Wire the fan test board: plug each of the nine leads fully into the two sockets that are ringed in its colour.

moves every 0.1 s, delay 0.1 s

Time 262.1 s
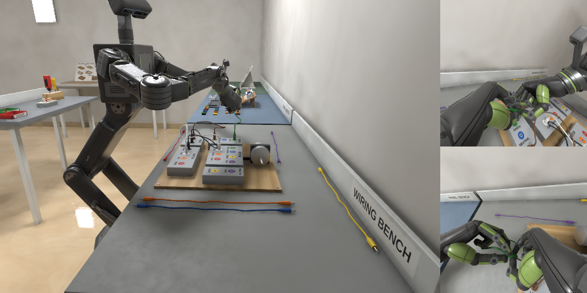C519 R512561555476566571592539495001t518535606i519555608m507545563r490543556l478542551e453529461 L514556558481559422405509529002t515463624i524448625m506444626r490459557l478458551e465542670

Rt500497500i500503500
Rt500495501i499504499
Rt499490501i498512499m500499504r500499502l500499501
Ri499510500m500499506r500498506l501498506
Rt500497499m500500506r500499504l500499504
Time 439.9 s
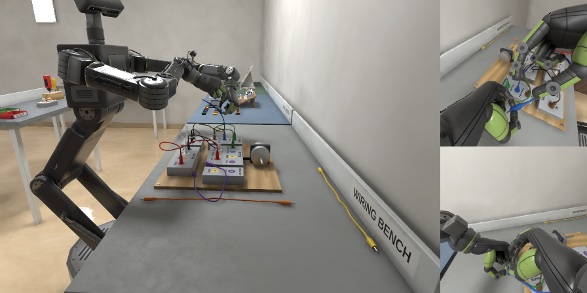C519 R500547560534571561589496455022t515528625i524565625m507565625r490540566l479539559e449531468 L503569565441578480440474575000t517465606i520444608m506455563r490458556l478458551e455521636

R495512491e495507491 L494483489500489512500
R496509493 L495485492500490510500
R497506495 L496488494500493507500
R498503497 L497493497500496504500
hold
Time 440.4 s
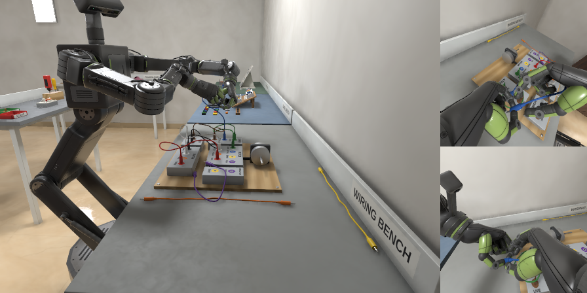C519 R499552556534571561589496455022t515528625i524565625m507565625r490540566l479539559e447534464 L501561561433568470433462565000t517465606i520444608m506455563r490458556l478458551e456518635

hold
hold
R498501502498502499500
R497503504496505497500
R496504505495506496500
R497503504495505497500
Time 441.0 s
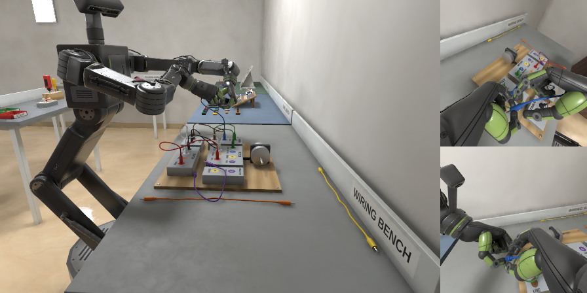C519 R498553557537573558588493453022t515528625i524565625m507565625r490540566l479539559e448534466 L500561560432567469433461564000t517465606i520444608m506455563r490458556l478458551e456517635

R498501502497503498500
hold
hold
hold
hold
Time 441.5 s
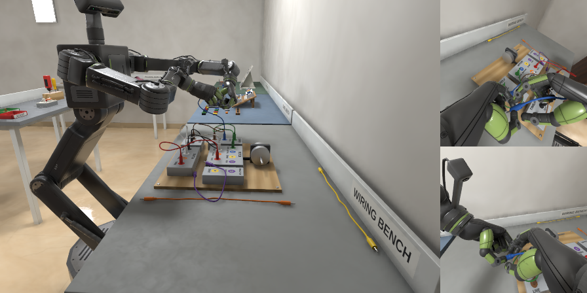C519 R498554558542574553585488449022t515528625i524565625m507565625r490540566l479539559e449535470 L501561560432567469433462564000t517465606i520444608m506455563r490458556l478458551e456517635

Rt500506500i500495500m500495500
hold
Rt500506500i500495500m500495500
Rt500506500i500495500m500495500
Rt500505500i500495500m500495500 Lt503491496i501509494r499499499
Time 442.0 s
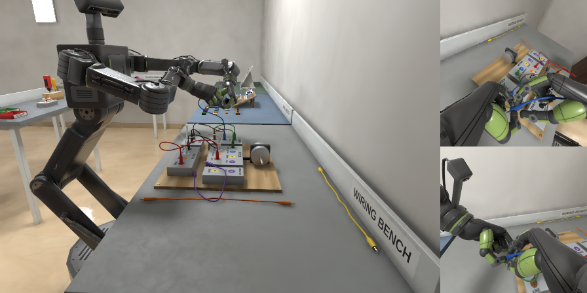C519 R498554558542574553585488449011t515534625i524560625m507560625r490540566l479539559e449535470 L500561560432567469433462564000t517465606i520444608m506455563r490458556l478458551e456518635

Rt500505500i500495500m500495500
Rt500502499i500499499m500499499
Rt501509497i499496498m499497498r500500499l500501499 L499498499
Rt502516493i498493497m499494496r500500497l501500497
Rt502519493i498491497m499491496
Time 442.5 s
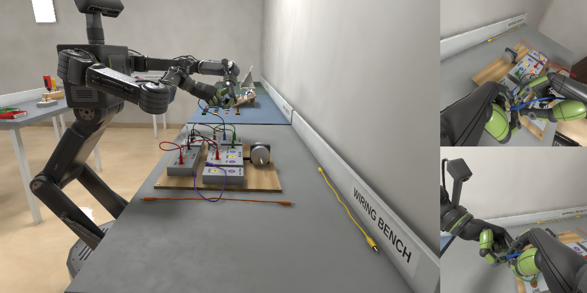C519 R498554558542574553585488449005t515537625i524557625m506557625r490540566l479539559e449535470 L500561560432567469433462564000t518465606i521444607m506455563r489457556l478458551e456518635

Rt502517493r500500497l501501497
Ri498489496m500493497r500500497l501501497
Ri498490497m500493497
Rt502517494r500500497l500500498
hold
Ri498490496r500501497l500500498 Lt501495498i499505497
Lt501500500i500501500
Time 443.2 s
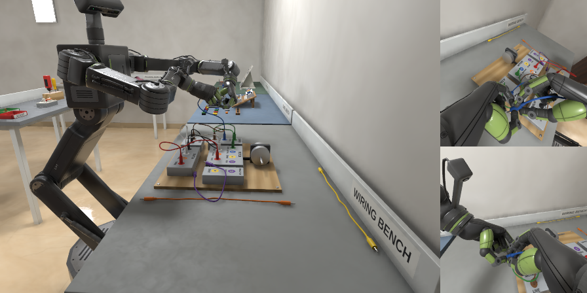C519 R498554558542574553585488449001t515540624i524557626m506555625r491540559l479540553e449535470 L501561560432567469433461564000t518465606i521444607m506455563r489457556l478458551e456517635

Lt500502500i500498500
Rt502518493i497490496m500492496r499501498l500501499 Lt500504501i501496500
Lt500509501i500490500m500501503r500501502l500501502
Lt499509501i498489500m500501507r501503503l500500503
Lt499504499i498493500m500502508r500502506l500501503
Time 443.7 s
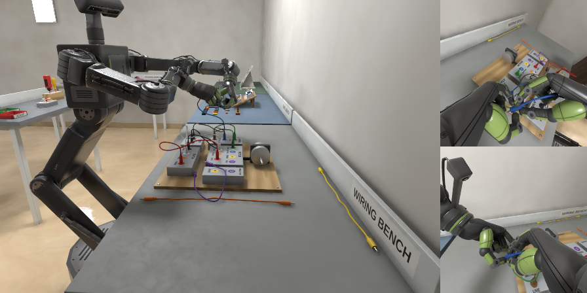C519 R498554558542574553585488449001t515540624i524558626m507555625r490541557l479541552e449535470 L501561560432567469433462564011t518472607i521436608m506455565r490458557l478459552e456517635

Rr500502499l500501499 Li498498500m500501507r500501504l501503504
L500498500i498501500l501502504
L502497502m500500503r500500502l500500502
R499499499 L506494504i499500500r500500502l501500502
R499499498 L510492506r500500502
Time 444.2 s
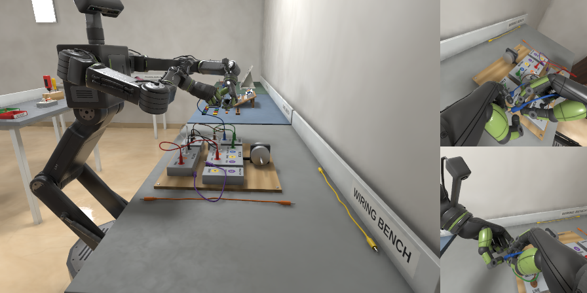C519 R498554558542574553585488449001t515540624i524558626m507555625r490543556l478542551e449535470 L502560561432566469433461564014t517474606i517433608m506457574r490460562l478461557e456517635

R501498491497501502500 L511492508500500498500r500500502l500500502
R504496481494501504500 L510493509500499495500r500500502l500500502
R508494470491502506500e499483484 L507495509501498491500r500500502
R510492462488502508500 L502499507502498486500
R511493456486503510500 L497503506502497483500
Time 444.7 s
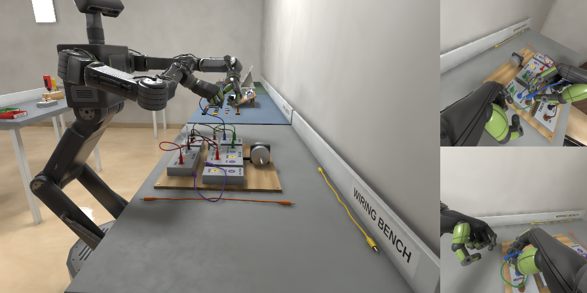C519 R501553548538582544585488448001t515540624i524558626m507555625r490543556l478542551e449531466 L508558566440573468429468562014t517474606i517432608m506457574r490460566l479461560e456516635

R512495454486503510500 L494505506501496483500
R513497455486503510500e496483484 L493506505501496483500
R513502456485503510500e497484488 L493507503502497482500
R512507457485503510500e497487490 L492507502502497482500
R511513458485503509500 L491507502501497482500e485496519
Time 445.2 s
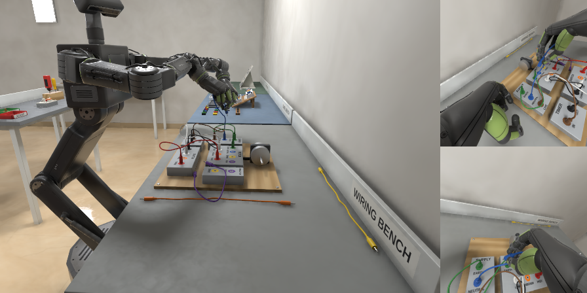C519 R507554523522596517584490447001t516540624i524558626m507555625r490543556l478542551e447521457 L506562569469590468418492557014t517474606i517432608m506457574r490460566l479461560e447515649

R511520462485502509500 L491507502501497483500e486497516
R510527467486502510500 L491507503502496483500
R508531475487503509500 L491508502502496482500
R504534483490502506500 L491510502501497482500
R502529490493501503500 L491508502501497482500
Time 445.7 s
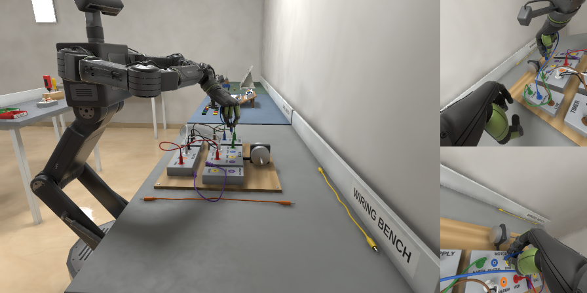C519 R512568504505599491583491445001t516540624i524558626m507555625r490543556l478542551e446520457 L503567570502595470416518552014t517474606i517432608m506457574r490460566l479461560e439515659

R500525496 L491508502502497482500
R500518499499501500500 L492508502502497483500
R499512499 L493508502501497483500
R499506499500500500500 L494506502501497486500e490520504
R499502500 L496504502501498490500
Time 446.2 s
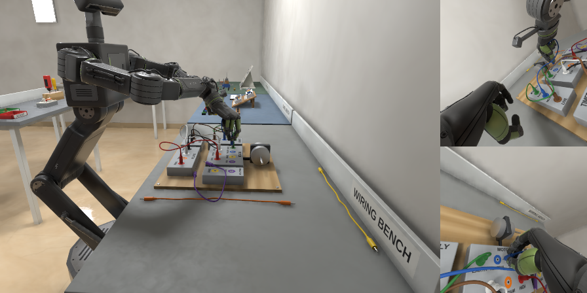C519 R513579502503599487583490445001t516540624i524558626m507555625r490543556l478542551e447526459 L500572571533590473423542548014t517474606i517432608m506457574r490460566l479461560e432526664

L498501501501499494500
L499500500
hold
L499499499500500499500
hold
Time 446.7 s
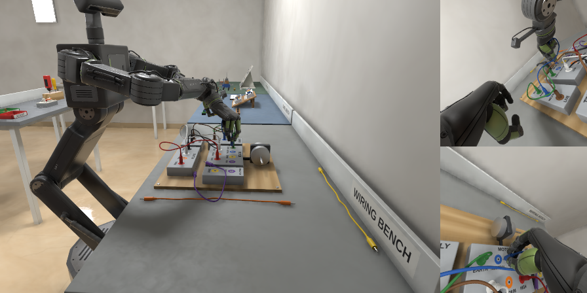C519 R513580503502599487583491445001t516540624i524558626m507555625r490543556l478542551e447527459 L500573572540588474426548547014t517474606i517432608m506457574r490460566l479461560e430530664

hold
hold
R499501499
R500502500501500500500
R501504500502500499500
R501506501503500499500
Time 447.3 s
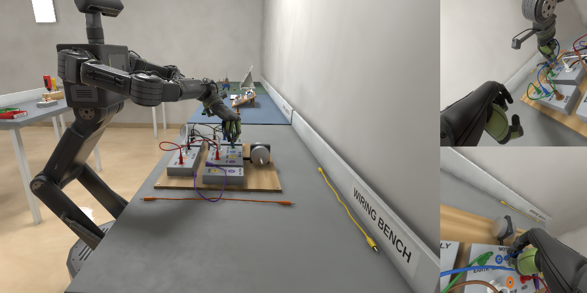C519 R513580503503599488583491445001t516540624i524558626m507555625r490543556l478542551e447527459 L500573572541588474426548547014t517474606i517432608m506457574r490460566l479461560e429531664

R500506500
R500505500502500500500
R499505500
R498505498e501500501
R498504498
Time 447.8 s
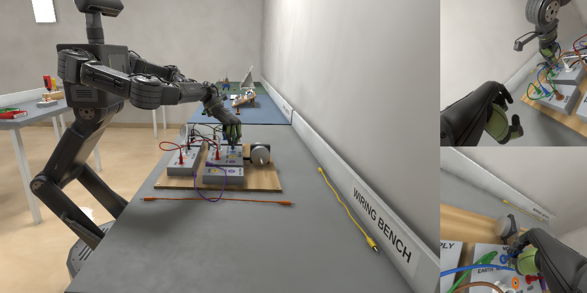C519 R514584503503600491583492445001t516540624i524558626m507555625r490543556l478542551e446529459 L500573572541588474426548547014t517474606i517432608m506457574r490460566l479461560e429531664

R499503499
R499502499
hold
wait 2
R498503499
R498505498
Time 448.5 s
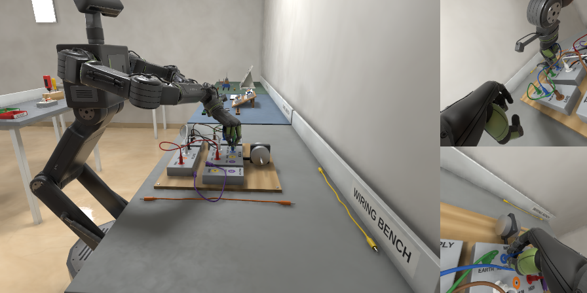C519 R514585503503600491583492445001t516540624i524558626m507555624r490543556l478542551e446529459 L500573572541588474426548547014t517474606i517432608m506457574r490460566l479461560e429531664

R498506498500500501500
R497508498499500502500
R497510499
R497512498
R497512498500500502500
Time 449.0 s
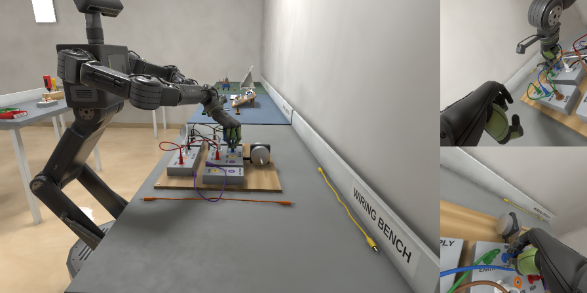C519 R514587503503599490583492445001t516540624i524558625m507555624r490543556l478542551e446530459 L499573572541588474426548547014t517474606i517432608m506457574r490460566l479461560e429531664

R496511497
R496512497
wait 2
R496511498
R497509498
R498506498 L500499499
R498503498
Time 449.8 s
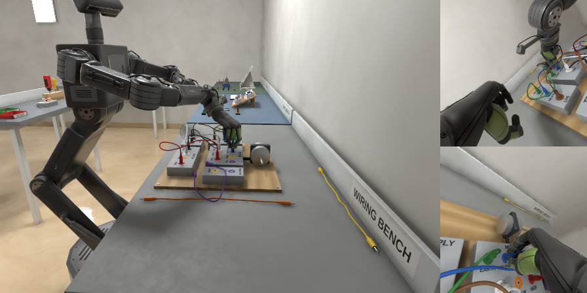C519 R514587503502600491583493445001t516540624i524558625m507555624r490543556l478542551e446530459 L499573572541588474426548547014t517474606i517432608m506457574r490460566l479461560e430531664

R498502499
R499501499
hold
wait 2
Rt499495499i500504500m501504500r499499503l501499503
Rt500497498
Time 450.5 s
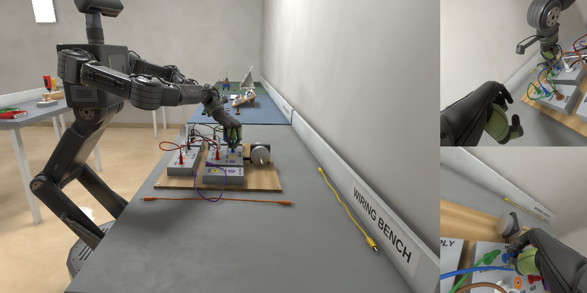C519 R514587503501600490583494445001t516540624i524558625m507555624r490543556l478542551e446530460 L500573572541588474426548547014t517474606i517432608m506457574r490460566l479461560e429531664

Rt501497498i499504500m502504500r499499503
Rt501494499i499504500m502504500r499499504l501499503
Rt499491501i500504500m501504500l501500503
Rt497493501i501504500m500504499r499500504l501500503
Rt497497502i500502500m499505501r500500504l501500503
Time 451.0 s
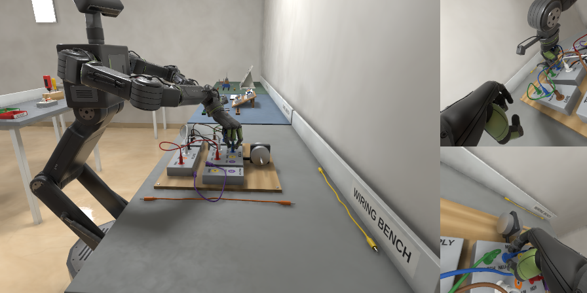C519 R514587503501600490583494445014t516533622i523564625m509561624r489541561l479540556e446530460 L500573572541588474426548547014t517474606i517432608m506457574r490460566l479461560e429531664

Ri499501500m499503501r500500504l501500503
Ri498500500m498502501r500500504l501500503
Ri498500500r500500504l501500503
Rm498500501r500501504l501500503
Rr500501504l501500503
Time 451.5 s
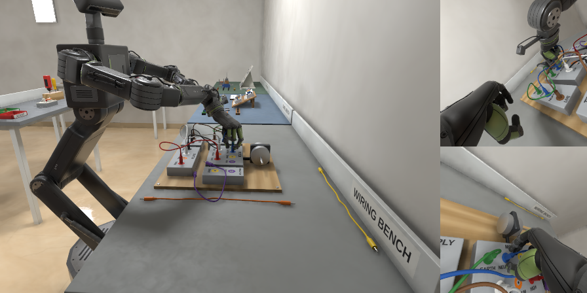C519 R514587503501600490583494445021t513530624i522566625m507565625r489542567l479540560e446530460 L500573572541588474426548547014t517474606i517432608m506457574r490460566l479461560e429531664

Rm498500500r500501504l501501504
R499498499r500501504l501501504
R499497499r500501504l501501504
R499495500r500501504l501501504
R499495500r500501504l501501504
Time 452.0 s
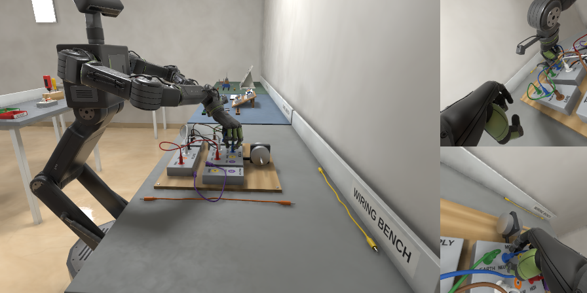C519 R514587503501600490583494445021t513530624i521566625m504565625r489543574l480541566e446530459 L500573572541588474426548547014t517474606i517432608m506457574r490460566l479461560e429531664

R499494500r500502504l501501504
R499494499r500502504l501502504
R499494499r500502504l501502504
R499494499r500502504l500502504
R499493500r500502504l500502504
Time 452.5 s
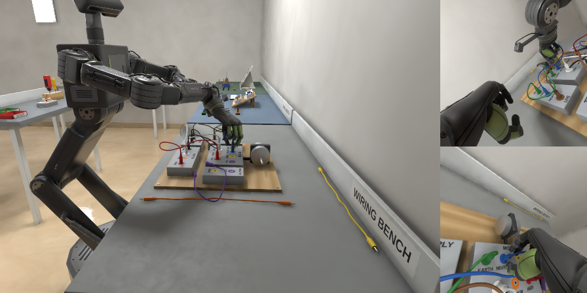C519 R514584503501600490583494445021t513530624i521566625m504565625r489546581l480542572e446529459 L500573572541588474426548547014t517474606i517432608m506457574r490460566l479461560e429531664

R498493500r499503504l500502504
R498494500r499503504l500502504
R499494499r500503504l500502504
R499494499r501503504l500502504
R499494499m499499500r501503504l500502504
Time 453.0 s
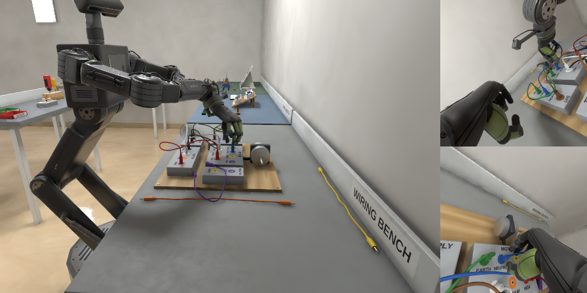C519 R514581503501600490583494445021t513530624i521566625m505566625r488550587l479544579e446528459 L500573572541588474426548547014t517474606i517432608m506457574r490460566l479461560e429531664

R499495499r500503504l500503504
Rr500502503
Rr500501503l500503503
Rr500501502l501503503
Rr500500502l502504503
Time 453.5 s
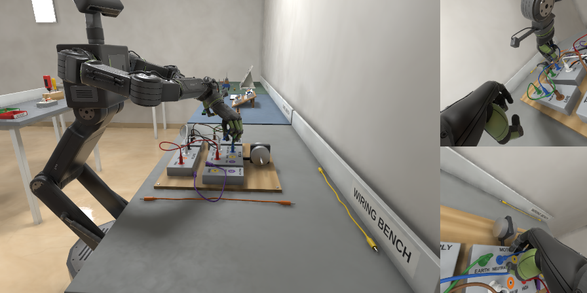C519 R514580503501600490583494445020t513530624i521566625m504565625r488553592l477547584e446527459 L500573572541588474426548547014t517474606i517432608m506457574r490460566l479461560e429531664

Rr500500502l502504503
R499498500r500500502
Rr500501502l502501502
R500497499r500501502l502501502
R500497499r500501502e501495500
